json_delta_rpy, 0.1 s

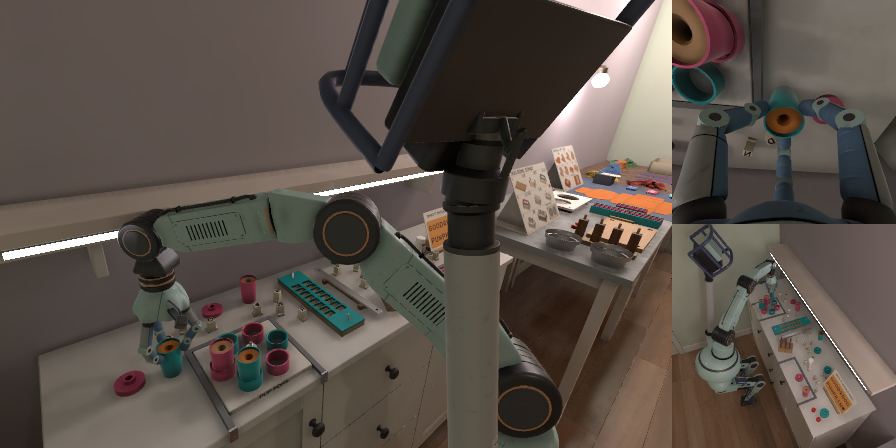R 462 405 67, 0 1 -100, 40 92 1, 39, tips 0 -28 146, 24 14 146, -24 14 146. Base. Camera -148 510 573, 70 -61 -38, -64 -76 5

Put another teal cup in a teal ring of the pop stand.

{"arm": {"position": {"x": 0.1, "y": 0.0, "z": 6.8}, "grip": 0.17, "middle": {"middle_x": -0.6, "middle_y": 0.3, "middle_z": 1.0}}}
